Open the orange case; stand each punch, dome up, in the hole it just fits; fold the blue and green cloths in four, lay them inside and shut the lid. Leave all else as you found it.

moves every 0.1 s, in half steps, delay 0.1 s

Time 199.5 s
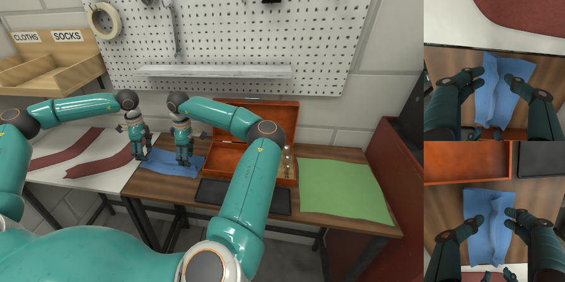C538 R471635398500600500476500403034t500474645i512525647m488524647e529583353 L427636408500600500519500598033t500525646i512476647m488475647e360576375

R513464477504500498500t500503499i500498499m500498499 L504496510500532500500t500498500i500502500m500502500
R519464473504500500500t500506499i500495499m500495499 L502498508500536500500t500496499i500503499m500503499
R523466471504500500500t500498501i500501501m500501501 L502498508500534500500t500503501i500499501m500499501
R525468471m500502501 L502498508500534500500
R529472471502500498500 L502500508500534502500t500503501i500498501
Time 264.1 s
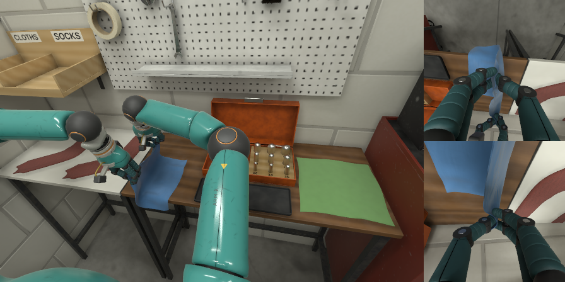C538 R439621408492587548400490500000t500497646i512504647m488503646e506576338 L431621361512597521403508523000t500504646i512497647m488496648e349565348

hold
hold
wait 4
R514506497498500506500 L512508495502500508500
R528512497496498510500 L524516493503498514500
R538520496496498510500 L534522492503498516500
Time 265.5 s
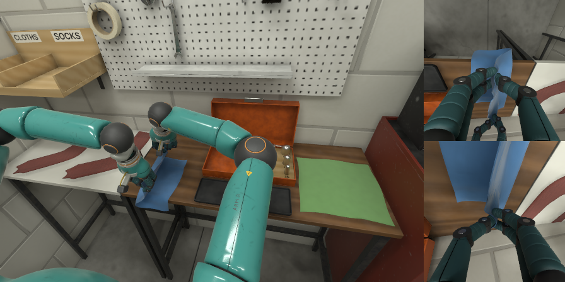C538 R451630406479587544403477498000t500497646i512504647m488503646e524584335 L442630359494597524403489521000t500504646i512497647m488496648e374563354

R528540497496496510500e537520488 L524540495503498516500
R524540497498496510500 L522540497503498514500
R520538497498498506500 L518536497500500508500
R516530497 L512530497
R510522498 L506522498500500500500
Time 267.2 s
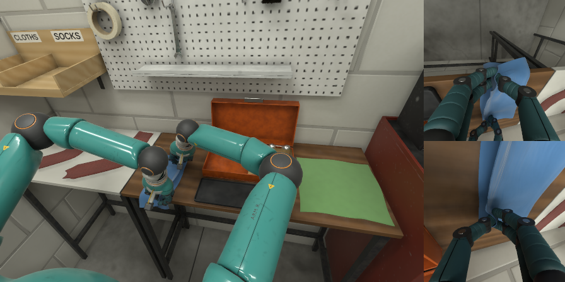C538 R461643404471587541405470496000t500497645i512504647m488503646e534591331 L450643358482595525405477519000t500504646i512496647m488496648e389569355

Rt500475501i500522500m500523501 Lt500524501i500477501m500479500
Ri500518501 Lm500483500
Rt500491500i500510500m500508500 Lt500507500i500492500m500492500
hold
R500498500 L500498500
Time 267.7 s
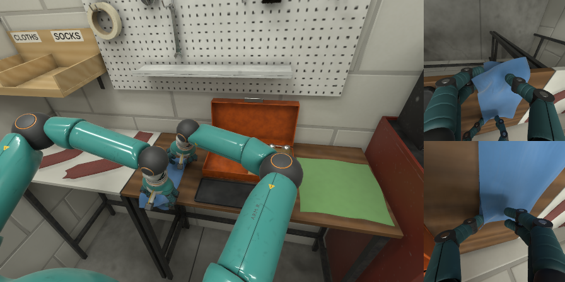C538 R461643405471587541405470496036t500473645i512525647m488526646e534591331 L450643358482595525405477519036t500528645i512474647m488475647e389569355

R498488500 L498488500
R496476500 L496476500e494482494
R496462500 L492462500e488472491
R496456502 L488456503
R498472502 L492470502
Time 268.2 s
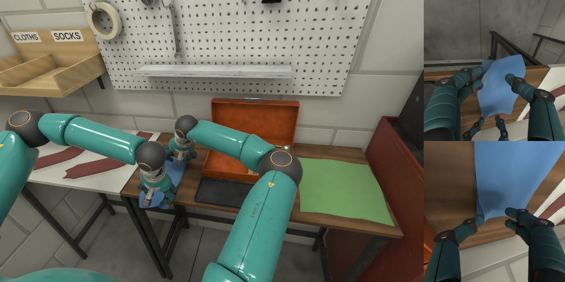C538 R461636405471587541405470496036t500473645i512526647m488526646e533588331 L449637358482595525405477519037t500528645i512474647m488474647e386565354

R498490500
L500500500
hold
R500500500
hold
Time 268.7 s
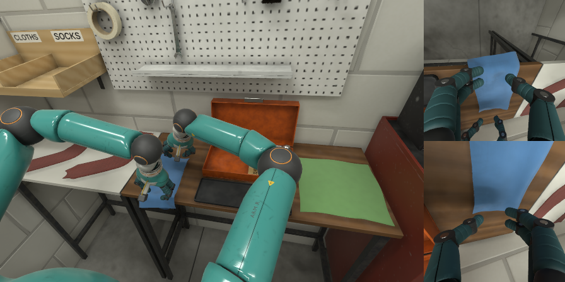C538 R460634405471587541405470496036t500473645i512526647m488526646e533587331 L448635358482595525405477519037t500528645i512474647m488474647e386564354

hold
hold
hold
hold
hold
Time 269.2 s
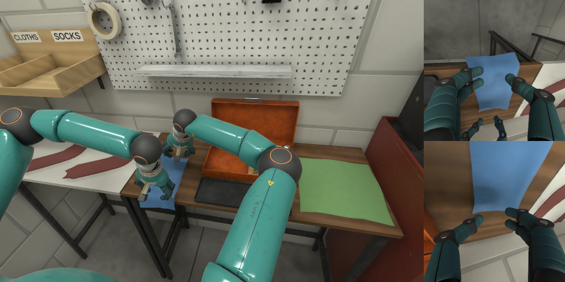C538 R460634405471587541405470496036t500473645i512526647m488526646e533587331 L448635358482595525405477519037t500528645i512474647m488474647e386564354

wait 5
B499500500
B498500500
B497500500
B496500500
B495501500
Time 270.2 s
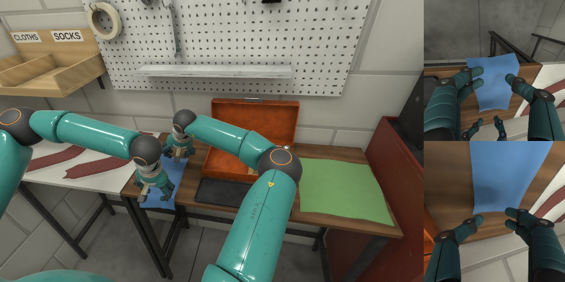C538 R460634403471587541405470496036t500473645i512526647m488526646e532587330 L448635357482595525405477519037t500528645i512474647m488474647e385564352

B494501500
B494501500
B493500500
B492500500
B492501500
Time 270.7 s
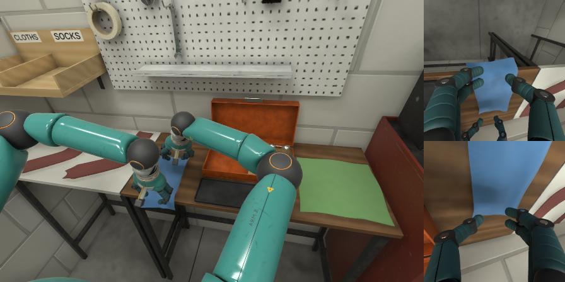C538 R459634400471587541405470496036t500473645i512526647m488526646e531587326 L447635353482595525405477519037t500528645i512474647m488474647e384564349

B491501500
B490501500
B490501500
B490501500
B490501500
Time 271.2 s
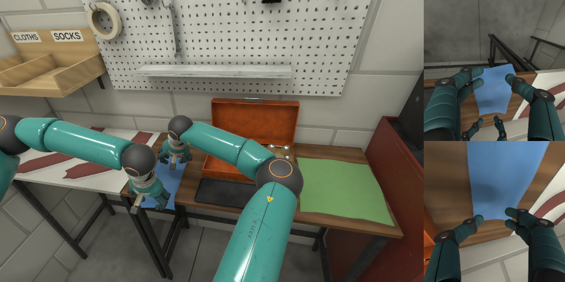C538 R458634395471587541405470496036t500473645i512526647m488526646e530587321 L445635348482595525405477519037t500528645i512474647m488474647e383564344

B490501500
B489501500
B489501500
B490501500
B490500499
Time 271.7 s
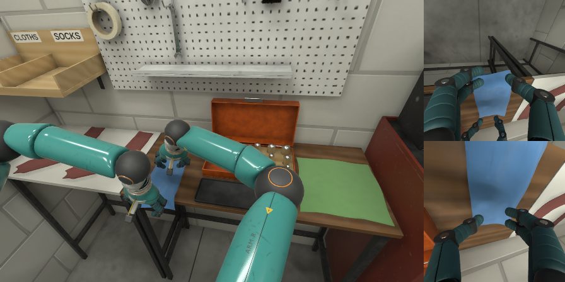C538 R456634390471587541405470496036t500473645i512526647m488526646e529587317 L444635343482595525405477519037t500528645i512474647m488474647e382564339

B490500499
B490501500
B491501500
B491501500
B492501500
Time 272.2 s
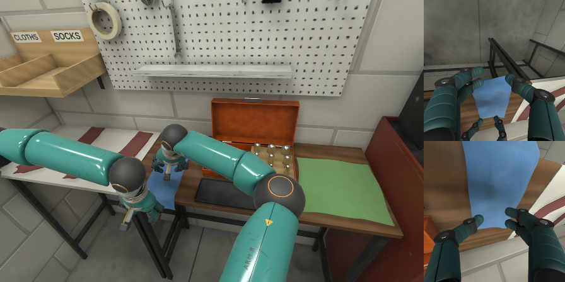C538 R455634384471587541405470496036t500473645i512526647m488526646e527587310 L443635338482595525405477519037t500528645i512474647m488474647e380564333

B493501500
B494500500
B494500500
B495500500
B496501500
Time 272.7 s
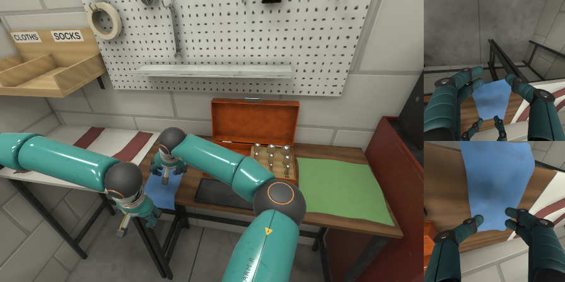C538 R455634381471587541405470496036t500473645i512526647m488526646e527587307 L442635334482595525405477519037t500528645i512474647m488474647e380564330

B497501500
B498500500
B498500500
hold
hold
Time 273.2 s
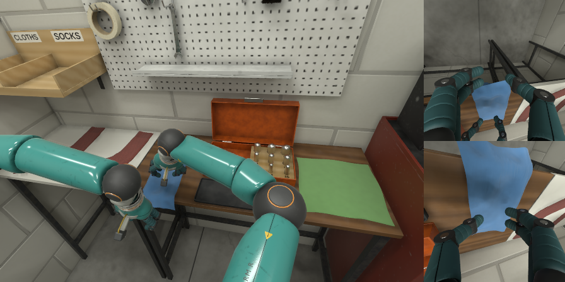C538 R454634379471587541405470496036t500473645i512526647m488526646e526587306 L442635333482595525405477519037t500528645i512474647m488474647e379564329

hold
hold
hold
hold
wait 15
R505492488506492492500t500494500i500507500m500507500 L484500503504512502500t500506500i500494500m500494500
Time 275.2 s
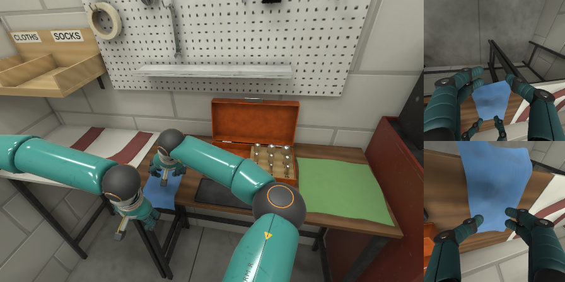C538 R454634379471587541405470496036t500473645i512526647m488526646e526587306 L442635333482595525405477519037t500528645i512474647m488474647e379564329

R511486475509482484500t500488500i500512500m500512500 L470498505508524506500t500512500i500488500m500488500
R513484469511480479500 L466498508512530507500
R510488467511480479500 L468498508512530507500
R510490467511478481500 L470500509510528508500
R509492470511478481500 L473500511510528506500
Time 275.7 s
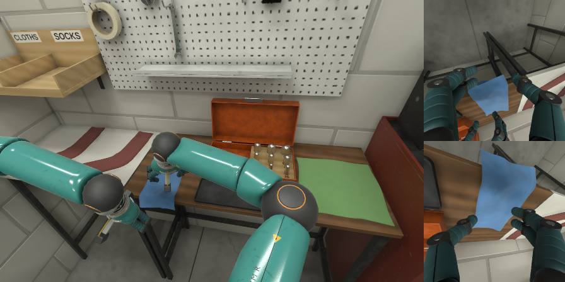C538 R457630372478586545404488476059t500461645i512537647m488537646e531583302 L433634335485591539414469540059t500539645i512462647m488463647e371563328

R506494468511480479500 L477502511510530506500
R504494468511480479500 L478504511510530508500
R502496468511480479500 L481504513510528508500e476494495
R502500468511480479500 L483504513510528508500
R503502470511480481500 L487504513510528506500
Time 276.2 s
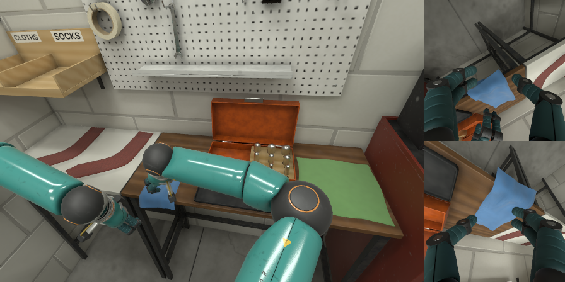C538 R458629364485585551409508459060t500461645i512538646m488538646e533580300 L428635339491586550428460557060t500539645i512462647m488462647e365562328

R501502470511480481500 L487506513510528506500
R499504470511480481500 L489506513512528507500
R497508470511478479500 L491506512512528507500
R497510472511478479500e500488496 L493508512510530506500
R497510474511480481500 L495510514510530506500
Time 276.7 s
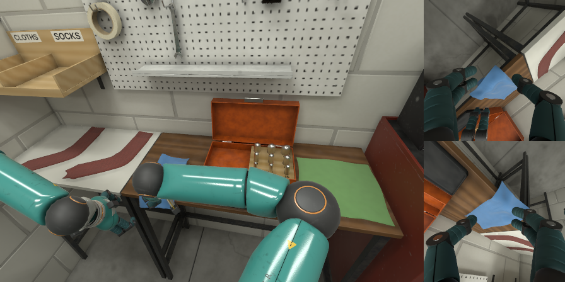C538 R458631355490581558424532443060t500461645i512538646m488538646e534577298 L425637343503580560451449570060t500539645i512462647m488462647e356564327

R495512474511480481500 L497510512510528508500
R495516476511480479500 L499510512510528508500
R495516478511480479500 L499512512510528506500
R493518478511480481500 L501512512510530506500
R491520480511480481500 L501512512510530508500e480504495
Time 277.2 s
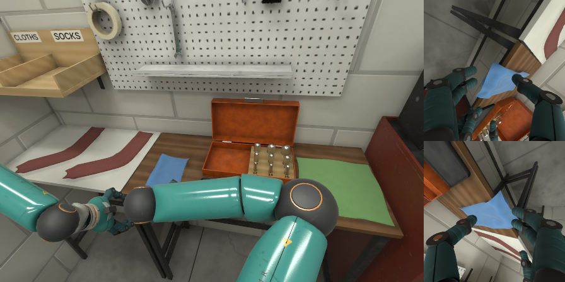C538 R457634350493576565441549436060t500461645i512538646m488538646e533577298 L425639346514574565472440575060t500539645i512462647m488462647e351567327

R491522484511480481500 L503512512512528505500e482506497
R491524486511480479500 L504514510512528505500
R491526488511480479500 L506516508510528508500
R490528492511478481500 L506518508510530508500
R492528496511478481500 L508516506510530506500
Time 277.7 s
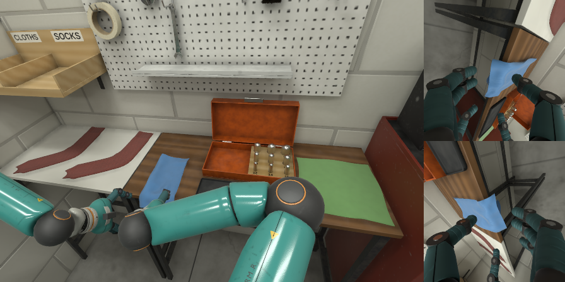C538 R454641346493569572468566433060t500461645i512538646m488538646e530580302 L427643349530568567500430571060t500539645i512462647m488462647e344570326

R490530496511480479500e485508515 L508516504510528506500
R490528498511482481500e479510515 L508516504510526506500
R494518500508488490500e490508508 L506510502506518504500
hold
hold
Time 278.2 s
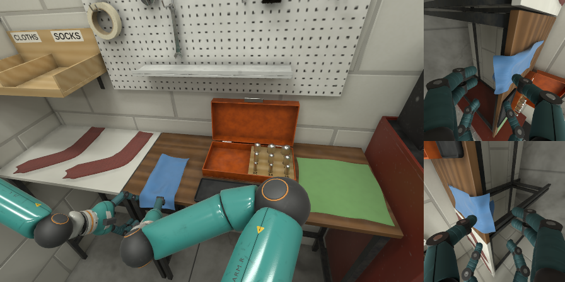C538 R453646346492565576485575435060t500461645i512538646m488538646e527582305 L429646350540565565515426565060t500539645i512462647m488462647e341573326

L500502500
R498500502t500496500i500504500m500505500 L500502502502498500500t500504500i500496500m500496500
R498504506508498500500t500491500i500509500m500509500 L500504506510500498500t500509500i500491500m500491500
R498508510516496499500 L502508508520500495500
R496512510520496499500 L504512508524500495500m500494500
